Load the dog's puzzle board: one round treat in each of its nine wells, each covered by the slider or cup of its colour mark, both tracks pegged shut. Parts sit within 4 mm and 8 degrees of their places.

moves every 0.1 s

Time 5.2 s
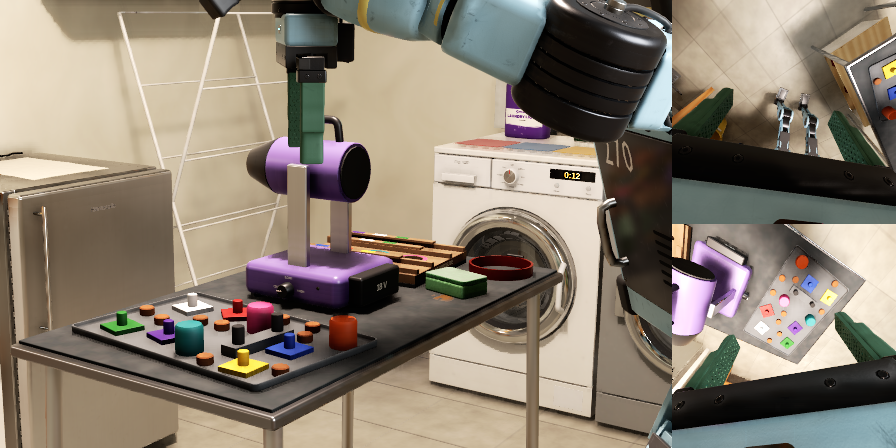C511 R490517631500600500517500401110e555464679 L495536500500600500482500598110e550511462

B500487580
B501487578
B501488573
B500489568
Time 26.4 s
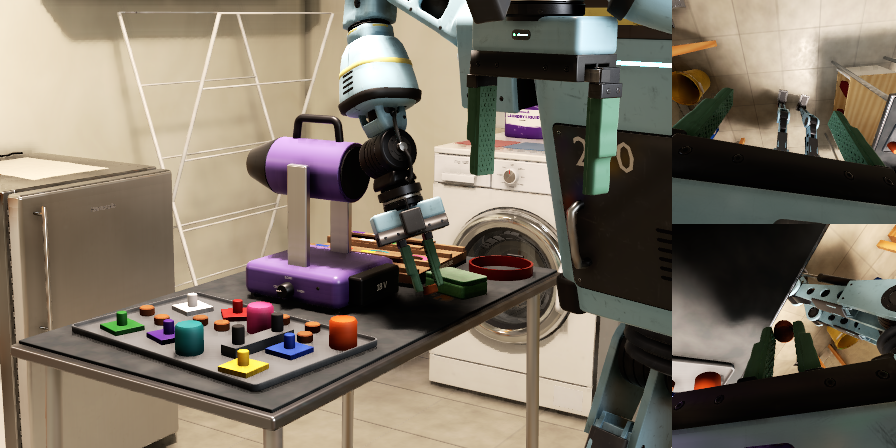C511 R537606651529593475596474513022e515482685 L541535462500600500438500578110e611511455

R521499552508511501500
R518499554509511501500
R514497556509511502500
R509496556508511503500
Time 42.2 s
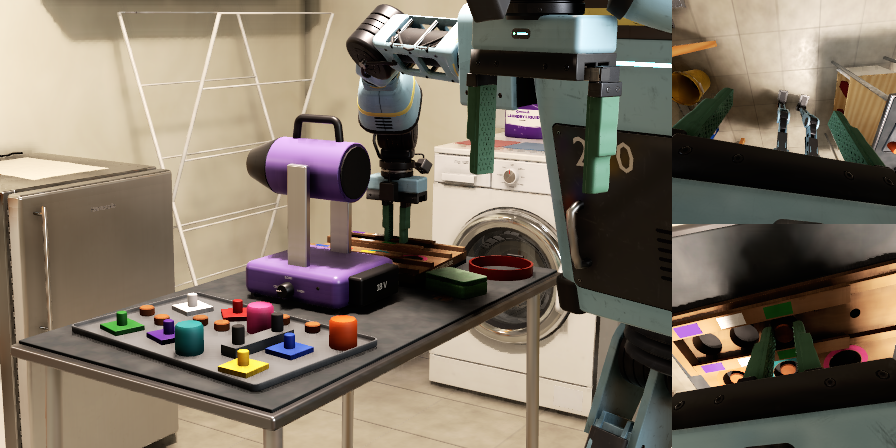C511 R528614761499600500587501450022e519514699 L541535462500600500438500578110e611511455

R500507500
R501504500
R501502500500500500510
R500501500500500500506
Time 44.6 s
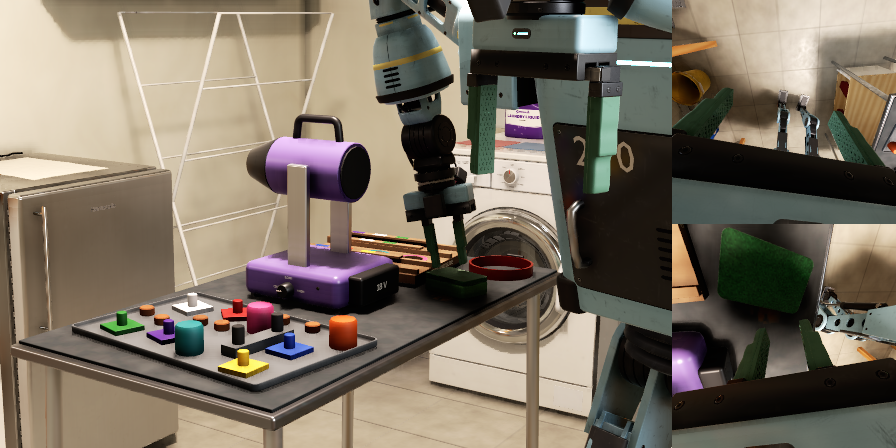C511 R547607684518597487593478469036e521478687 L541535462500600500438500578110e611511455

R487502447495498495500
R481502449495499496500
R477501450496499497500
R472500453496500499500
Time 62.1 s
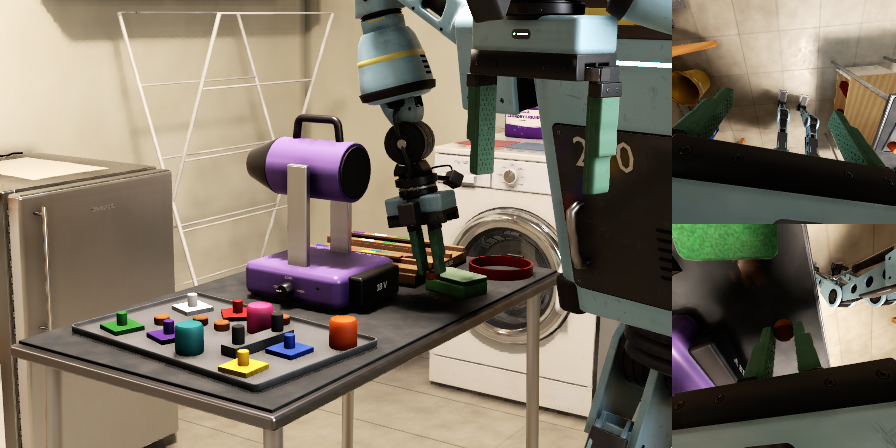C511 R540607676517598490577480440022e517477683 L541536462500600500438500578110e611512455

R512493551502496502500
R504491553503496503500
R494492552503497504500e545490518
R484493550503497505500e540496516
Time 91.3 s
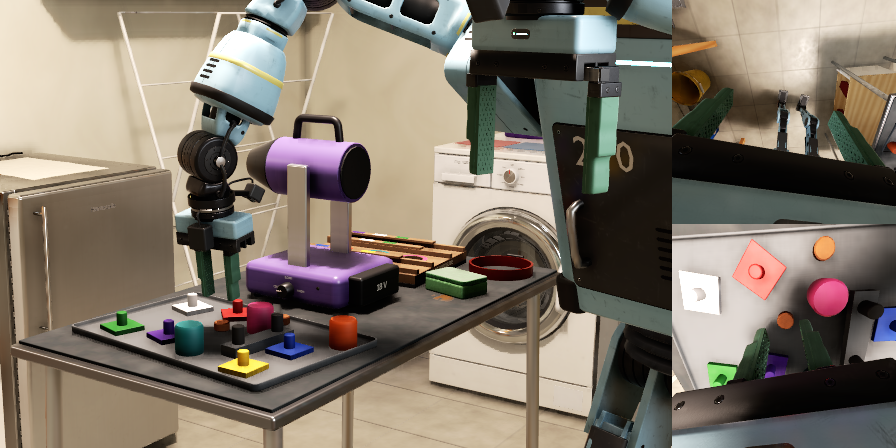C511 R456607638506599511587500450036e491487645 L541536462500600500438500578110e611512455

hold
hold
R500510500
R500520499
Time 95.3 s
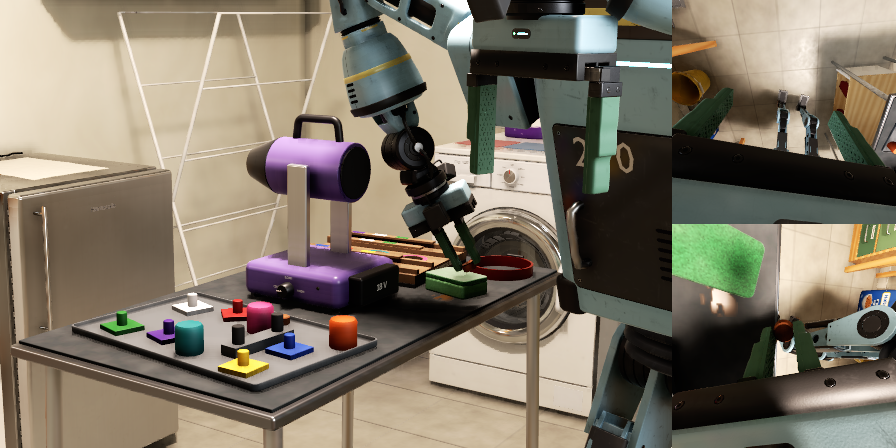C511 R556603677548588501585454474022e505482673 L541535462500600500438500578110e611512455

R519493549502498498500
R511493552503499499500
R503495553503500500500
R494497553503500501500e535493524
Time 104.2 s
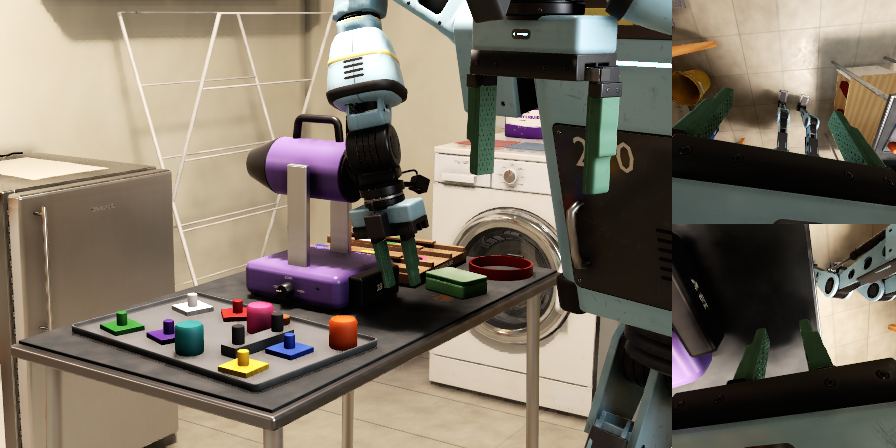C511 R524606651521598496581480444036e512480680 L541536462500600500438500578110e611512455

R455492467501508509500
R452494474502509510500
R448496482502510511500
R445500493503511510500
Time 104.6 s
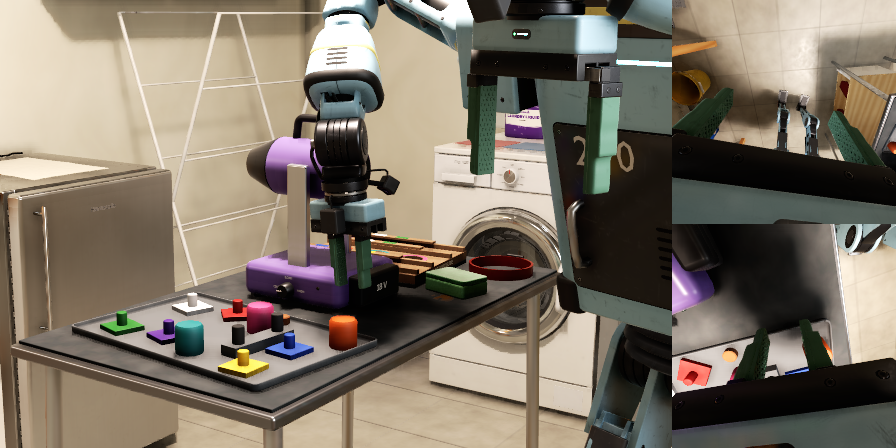C511 R503603639506600497574493434036e512485683 L541536462500600500438500578110e611512455

R448504505503511507500
R452508516502509504500
R460510519501506502500
R473509517
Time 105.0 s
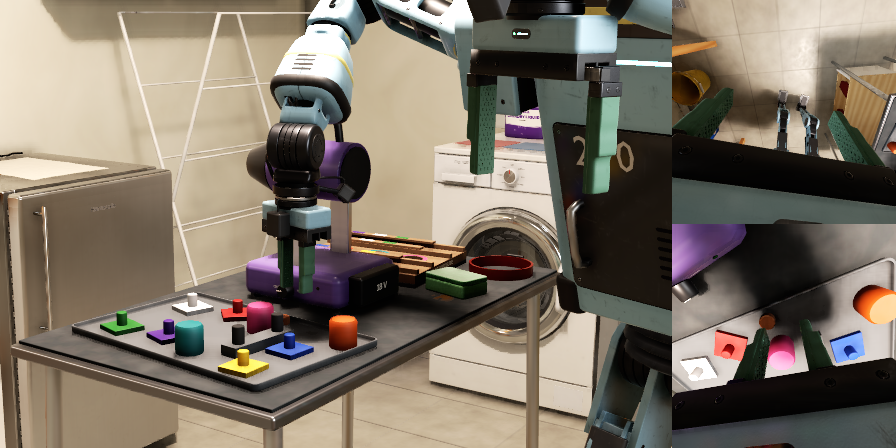C511 R483606643499600500565500424036e510492685 L541535462500600500438500578110e611512455

R485506511500501500500
R494502505
hold
hold
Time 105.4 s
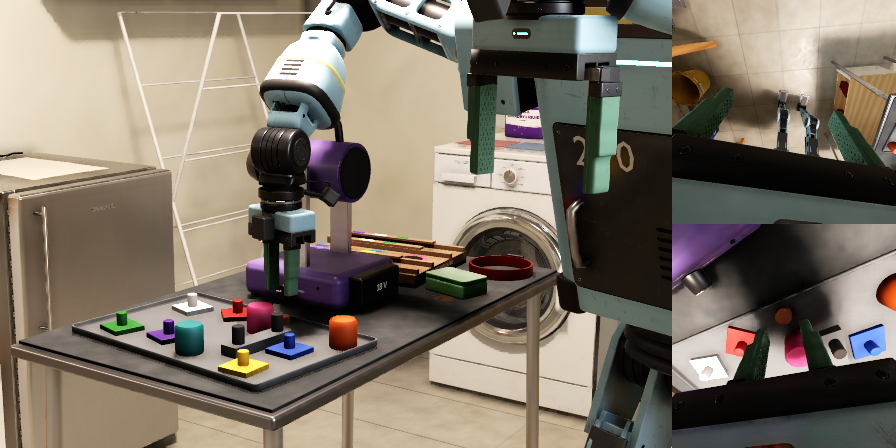C511 R479607646499600500564500423036e510494686 L541535462500600500438500578110e611512455

hold
Re497494494
R500500501e494489488
Re492486484
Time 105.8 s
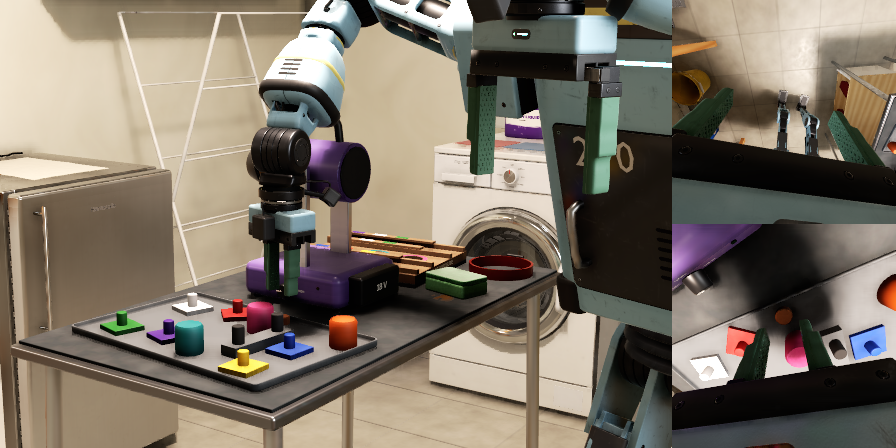C511 R479607646499600500564500423036e508492683 L541536462500600500438500578110e611512455

Re491485481
Re490486479
Re492489482
hold
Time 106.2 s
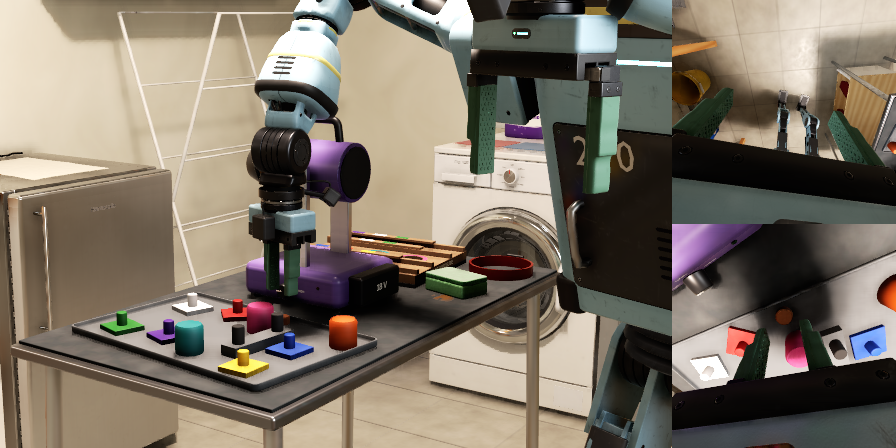C511 R479607646499600500564500424036e505486675 L541535462500600500438500578110e611512455

hold
hold
hold
hold
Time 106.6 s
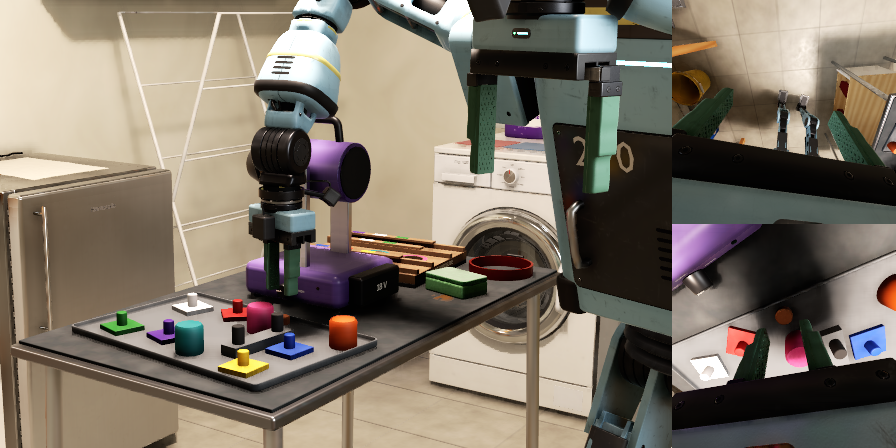C511 R479607646499600500564500423036e505485675 L541535462500600500438500578110e611512455

R500510500
R500520501
R500522501
R500519500
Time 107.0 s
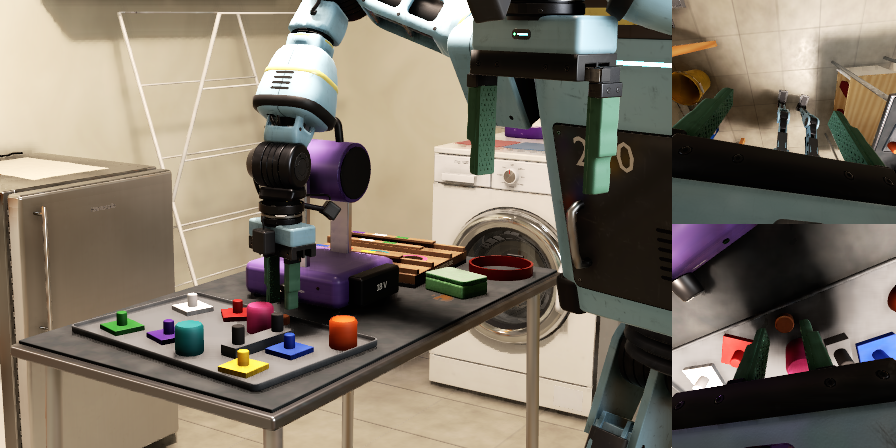C511 R479614646499600500564500424036e502491675 L541536462500600500438500578110e611512455

R500513500e494512498
R500508500501500500500
R500504500
hold
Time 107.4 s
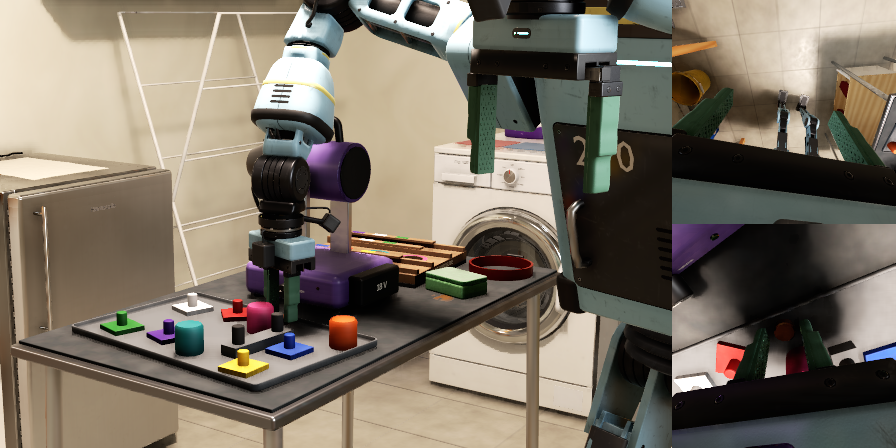C511 R479618646499600501564501424036e500495674 L541536462500600500438500578110e611512455

hold
hold
R500500499500500500481
hold
hold
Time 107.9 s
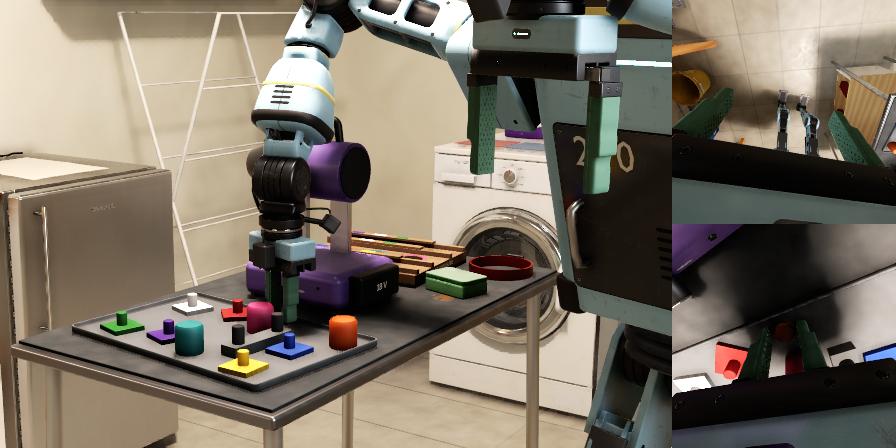C511 R479618646499600500564501424023e500495674 L541536462500600500438500578110e611512455

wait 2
R500500500500500500492
R500496500
R500489500
R505478497499500500500
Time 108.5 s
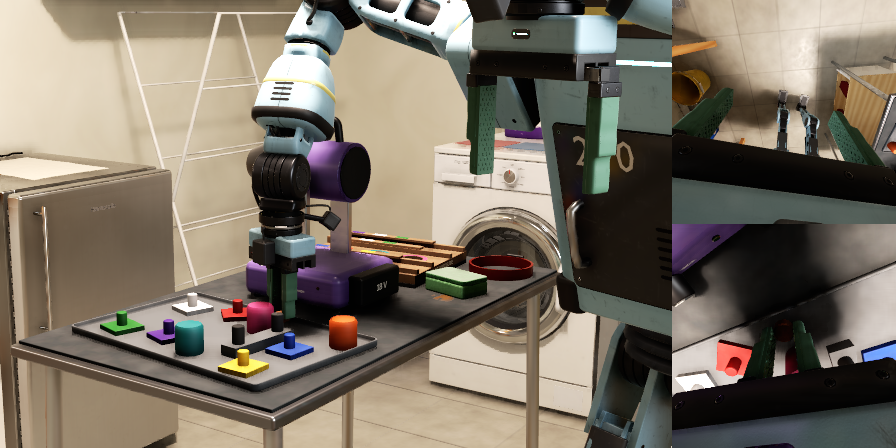C511 R479616646499600500564501423022e501493674 L541536462500600500438500578110e611512455

R514468493499500500504
R525469486498499500500
R536481479497499500500
R543494481494499501500
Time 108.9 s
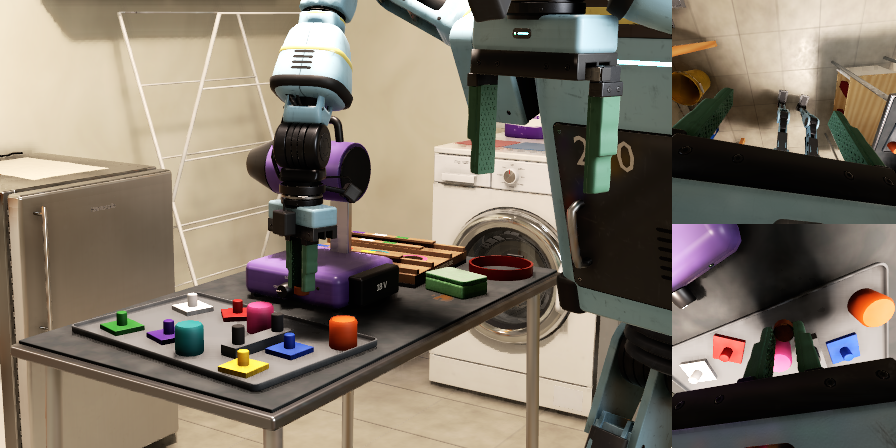C511 R489605641499600497565499424022e505480672 L542535462500600500438500578110e611512455

R546501488489499501500
R545504497486499501500
R538505506487498501500
R533504511488498501500
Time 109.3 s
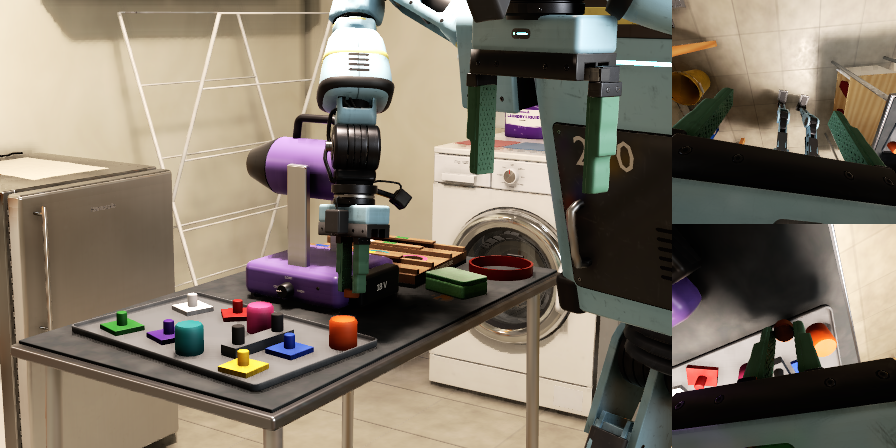C511 R507606640497598480567487427022e515483685 L541535462500600500438500578110e611512455

R533504517490497501500
R534503525493496500500
R536502532497496500500
R537501536500496500500
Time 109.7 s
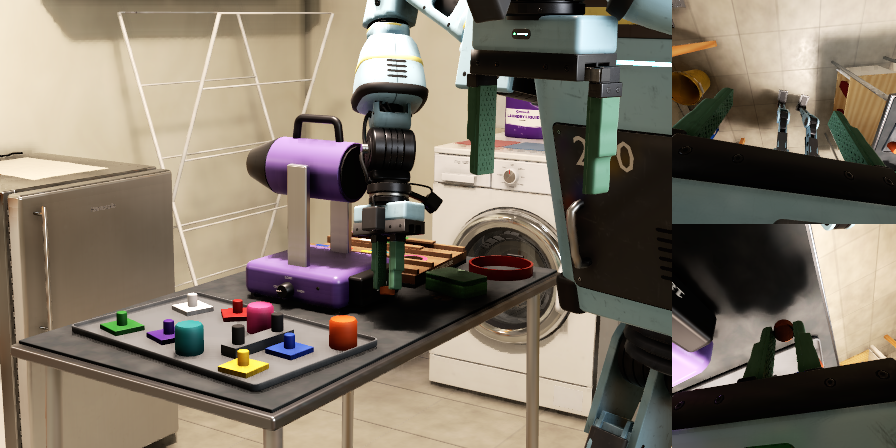C511 R521607650497595469570480432022e528483695 L541536462500600500438500578110e611512455

R536500538502496499500
R535499542504496499500
R531499544506496499500
R528498546507495499500
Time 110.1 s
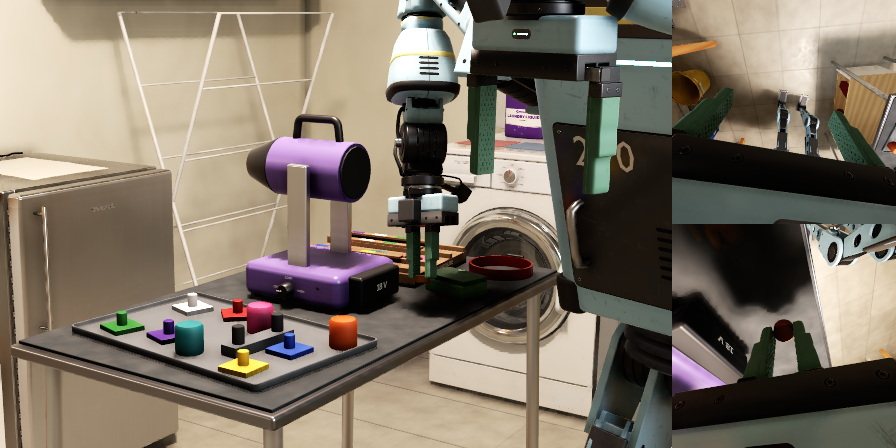C511 R536606668499596473574483435022e540478698 L541536462500600500438500578110e611512455

R524497548508495500500
R518497551509495501500
R511497552509495501500
R506497553508495501500
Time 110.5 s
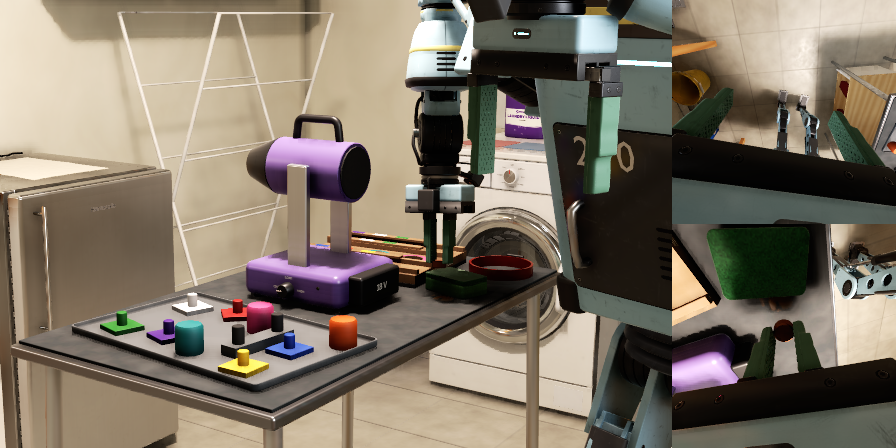C511 R544605689500599485579491440022e546474698 L541535462500600500438500578110e611512455

R500497554507495501500
R494498553507496501500
R491499552507496501500
R488499552506496501500
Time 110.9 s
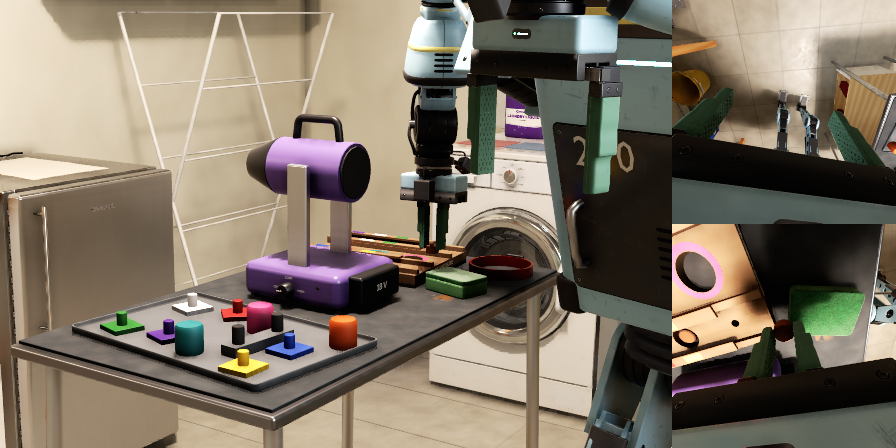C511 R541604712499600495583499445022e546474698 L541536462500600500438500578110e611512455

R487500551505496500500
R487502548503497499500
R489503540502498499500
R492503528501498500500e500512506
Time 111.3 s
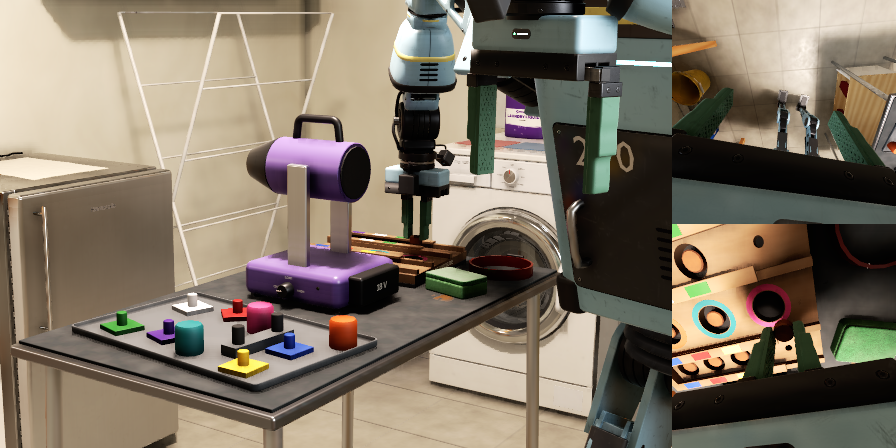C511 R536605733499600500586500449022e542480700 L541536462500600500438500578110e611512455

R496501516501499500500e503507505
R499500506e501502502
hold
hold
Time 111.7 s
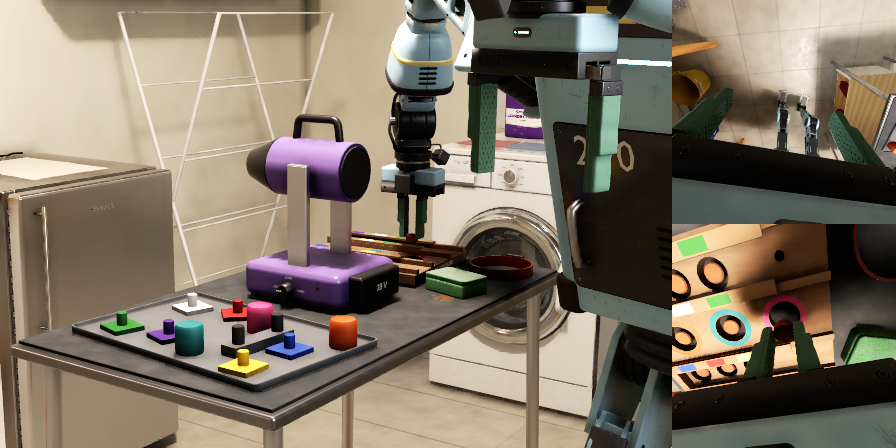C511 R535605737499600501586501449022e542482702 L541535462500600500438500578110e611512455

hold
R500509500
R500518500
R499521500
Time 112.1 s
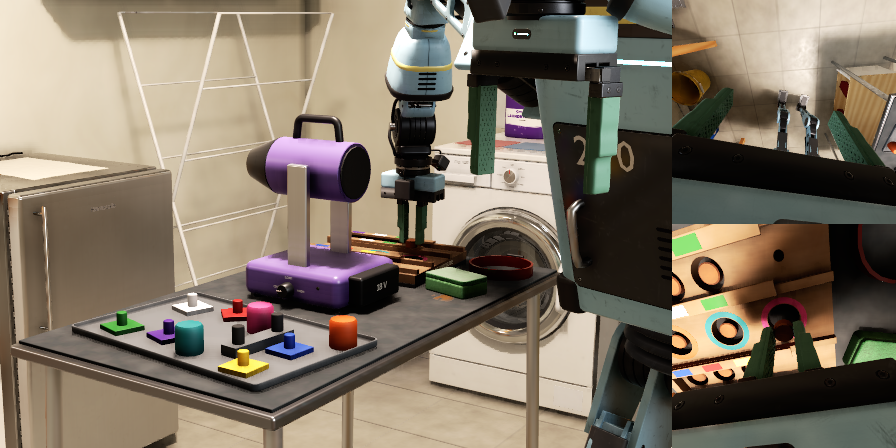C511 R535609737499600500586501449022e542485703 L541536462500600500438500578110e611512455

R499517500
R500512500
R501508499
R501504500
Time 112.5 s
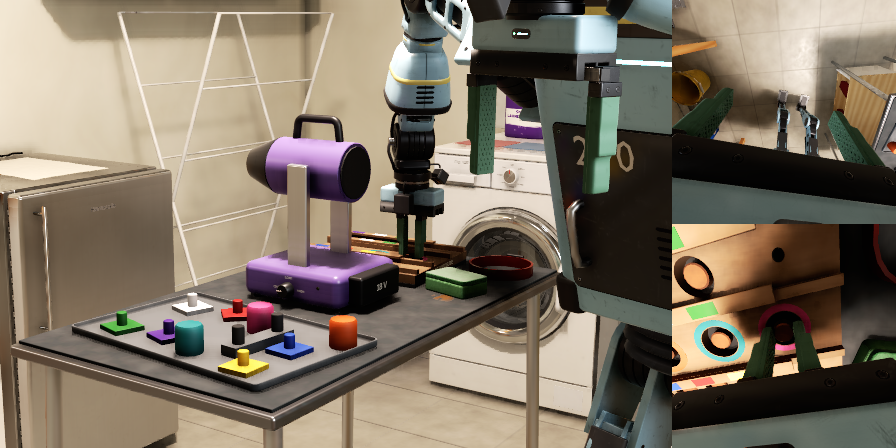C511 R535615737499600501586501449022e541490705 L541536462500600500438500578110e611512455

R500502500500500501510
R500500500500500501506
R500500500500500500500
hold
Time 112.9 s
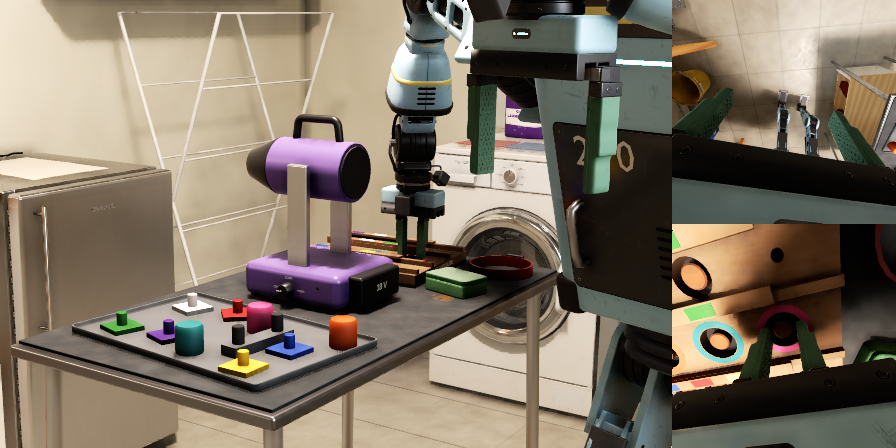C511 R535615737499600500586501449028e542490705 L541535462500600500438500578110e611512455

R500499500
R500491500
R500483498
R503478486499500499500
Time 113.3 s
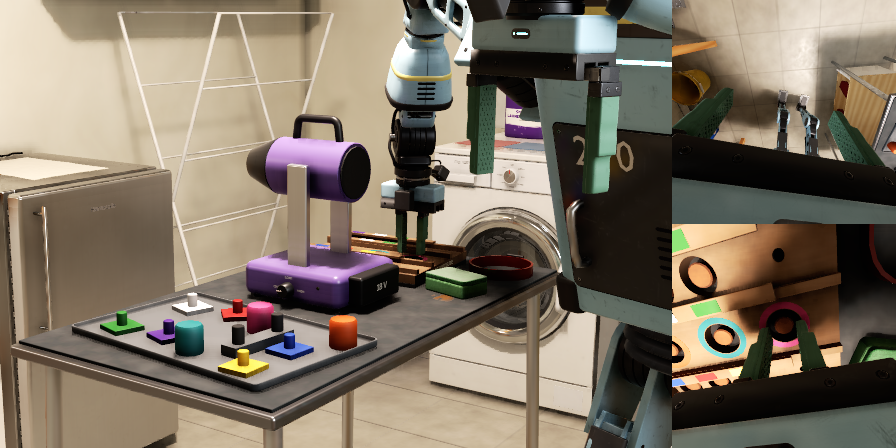C511 R535612737499600501586501449028e542487704 L541535462500600500438500578110e611512455

R506477472498501498503
R509484459498502497500
R510494451498502496500
R511500446498502495500
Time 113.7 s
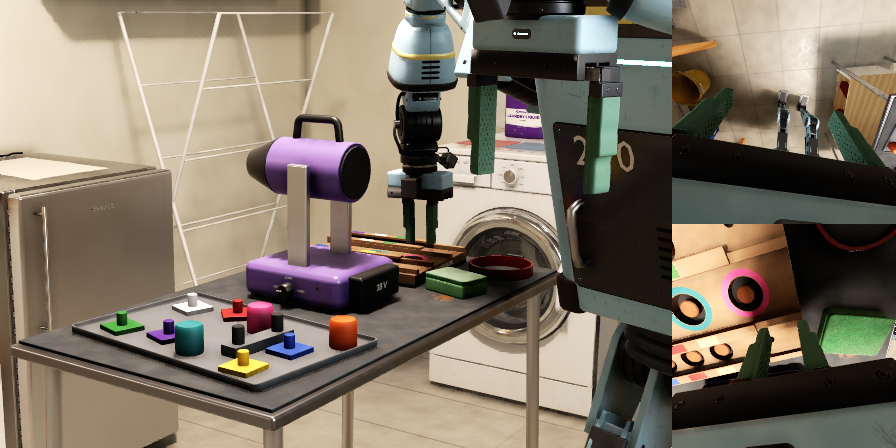C511 R538605720503600498585496448031e540477698 L541536462500600500438500578110e611512455

R510502446497502494500
R508503446498503493500
R506504447498503493500
R502504446498502494500
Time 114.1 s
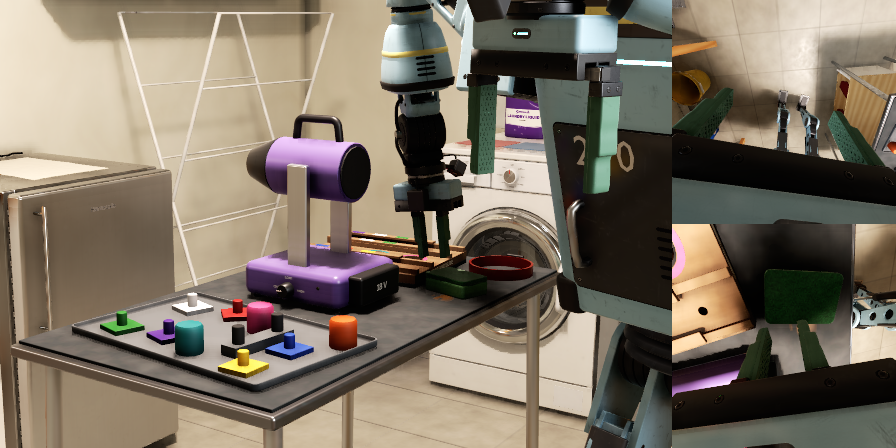C511 R542606697513599495582487445031e530475692 L541536462500600500438500578110e611512455

R498504446498502495500
R494504447498503495500
R491504447497503495500
R485503448497503496500
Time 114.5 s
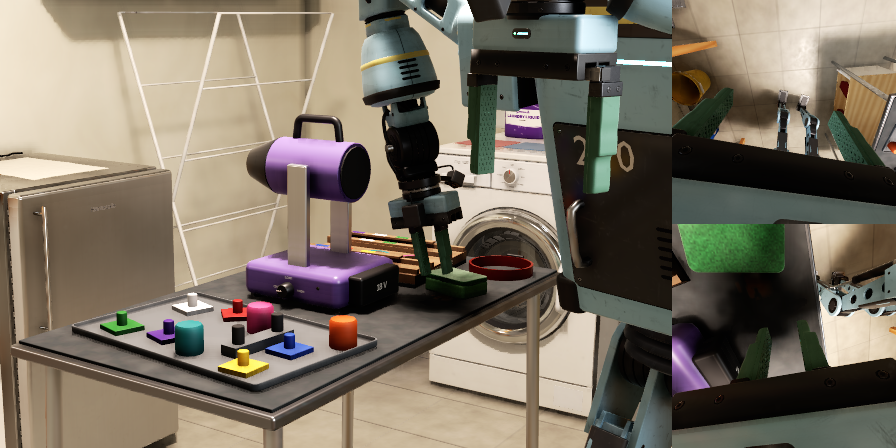C511 R541608674520598492579479442031e517479684 L541535462500600500438500578110e611512455

R480501450496502496500
R474498452495502497500
R469495455495502498500
R464493459495502499500
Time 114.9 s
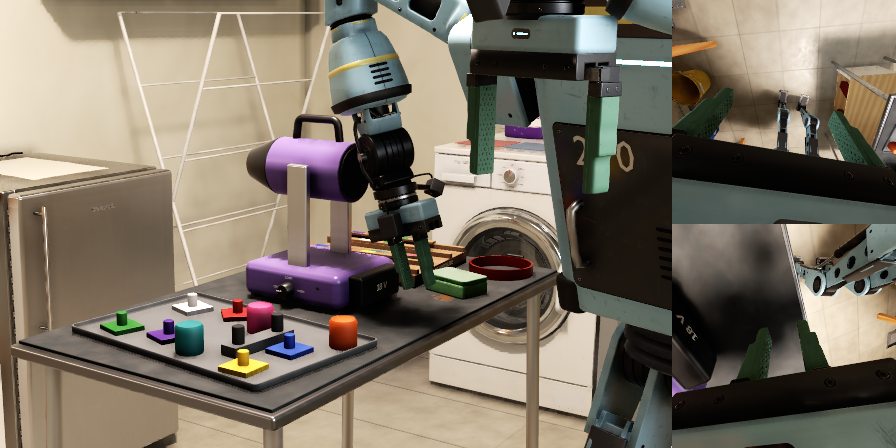C511 R531607653525596486576472441031e504479668 L541535462500600500438500578110e611512455

R460492462496502500500
R456491467497501500500
R453492471498501501500
R451494476500501503500e497492465
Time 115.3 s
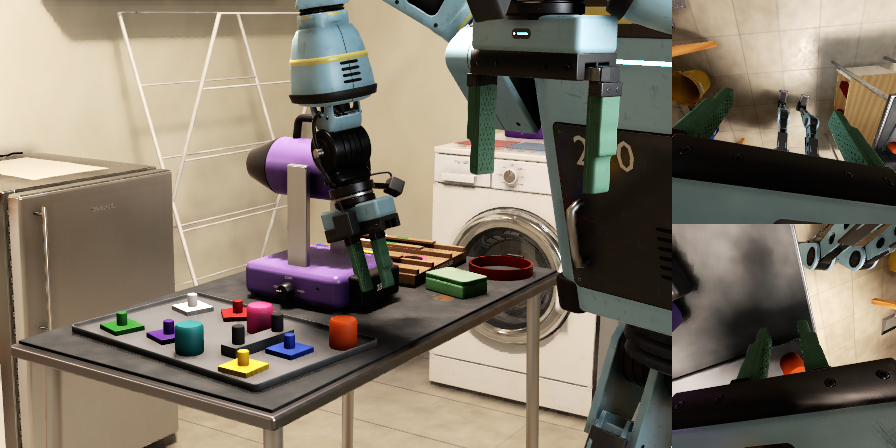C511 R513604637525595482574469441031e498475644 L541536462500600500438500578110e611512455

R449495480502502504500e500496481
R448497485504502504500e500498493
R447499489507501505500e499500498
R447501492509502506500e496506497
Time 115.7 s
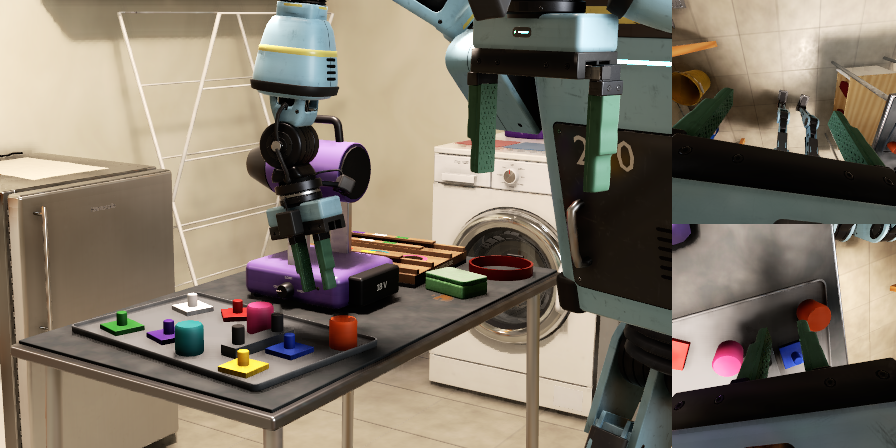C511 R491602630519597488575477438031e497474639 L541535462500600500438500578110e611512455

R446501494511503507500e494509494
R445501495511503508500e493510492
R445501496511503508500e491514490
R444502496508505508500e490516489
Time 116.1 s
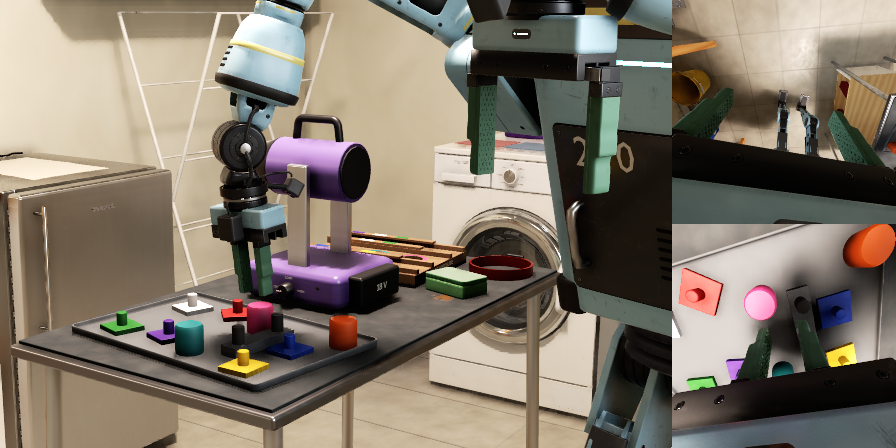C511 R468603627509600503574495433031e494479635 L541536462500600500438500578110e611512455

R445503498505508508500e490518492
R447505500500510506500
R452509503496511504500
R462508504495509503500
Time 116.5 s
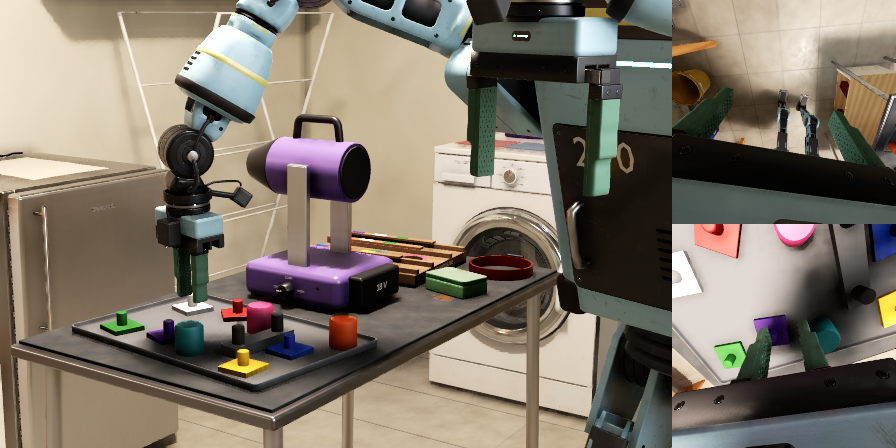C511 R445605625501600503564502423031e490489636 L541536462500600500438500578110e611512455

R476507504496505502500
R489504502498502501500
R496501501
hold
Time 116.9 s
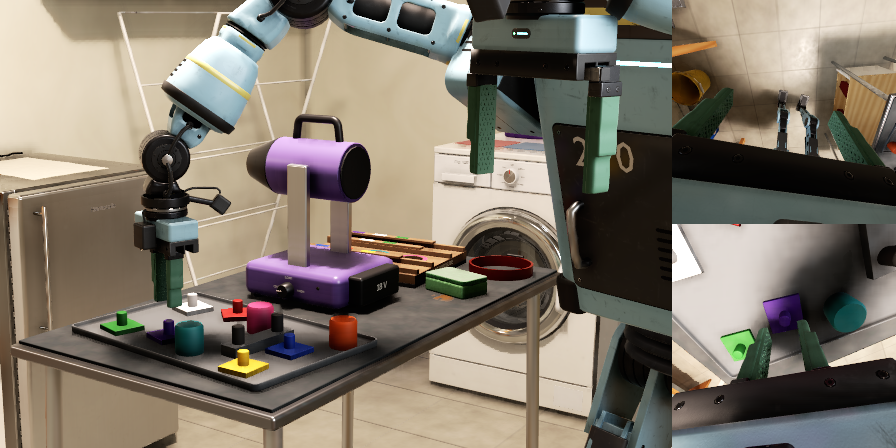C511 R438607626499600500560500420031e488494638 L541535462500600500438500578110e611512455

hold
R500509500
R500517499
R501520500
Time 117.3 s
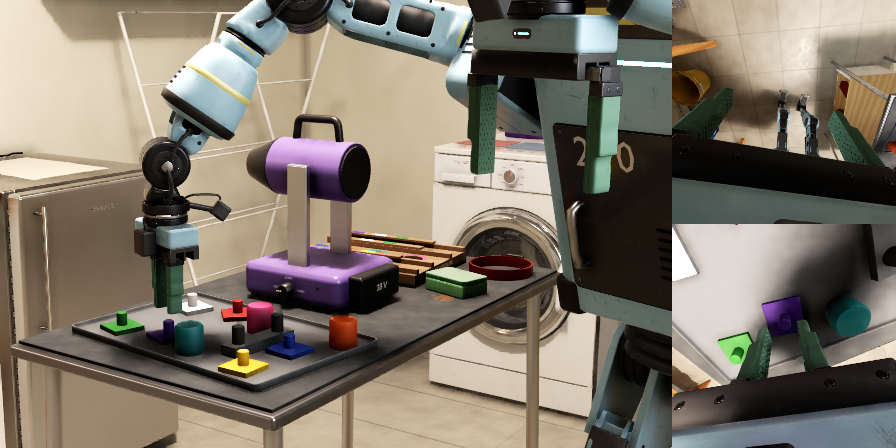C511 R438611626499600500560500420031e487497638 L541536462500600500438500578110e611512455

R500516500500499500500
R500511500
R500507500
hold
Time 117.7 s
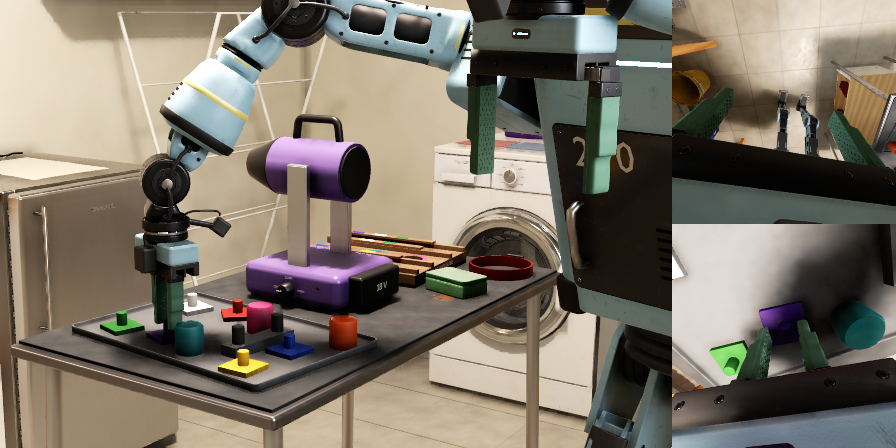C511 R438616626500600500561500421031e486501637 L541535462500600500438500578110e611512455

R500502500
R500501500500500500478
hold
hold
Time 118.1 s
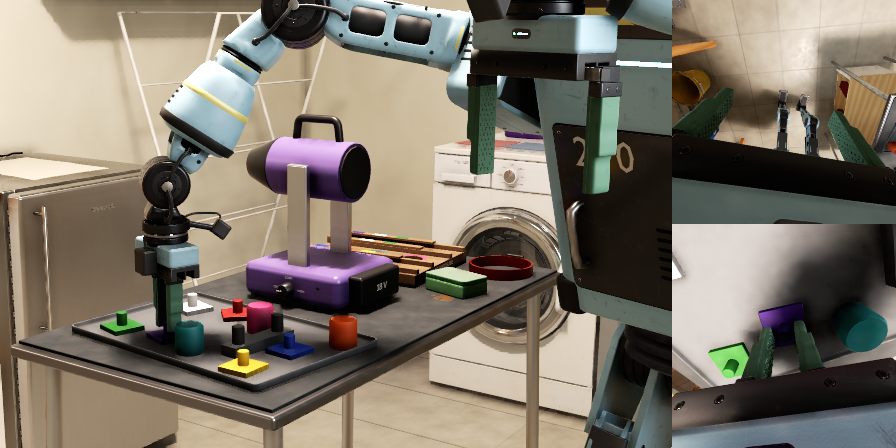C511 R438616626500600500561500420017e486502637 L541535462500600500438500578110e611512455

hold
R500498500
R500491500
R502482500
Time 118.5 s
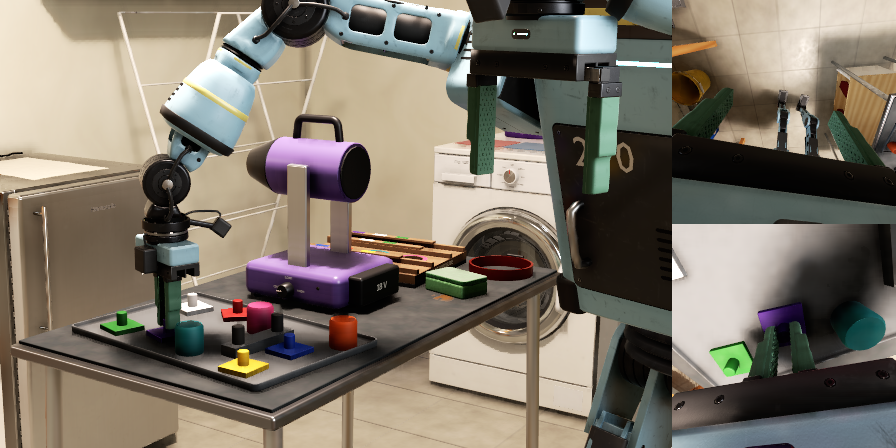C511 R438615626500600500561500421015e486500637 L541536462500600500438500578110e611512455

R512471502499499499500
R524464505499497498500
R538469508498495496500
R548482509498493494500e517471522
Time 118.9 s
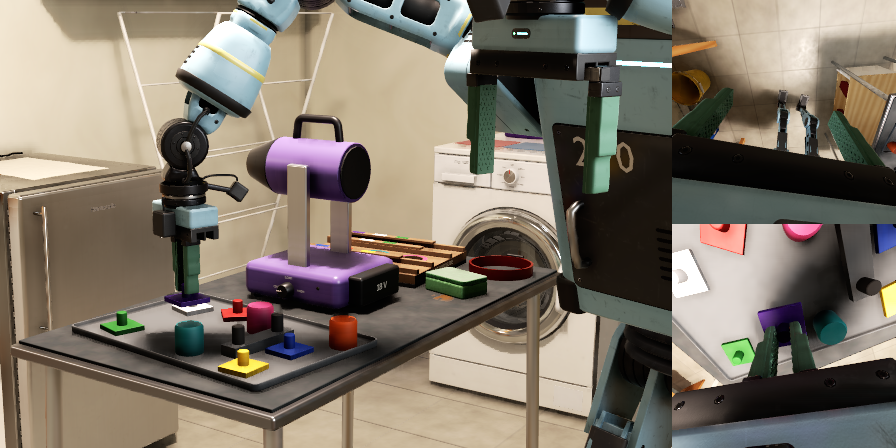C511 R448601629502600498564497423015e492485642 L541535462500600500438500578110e611512455

R553492510498493492500
R555497509498493491500
R557501509498495491500
R557502508499496491500
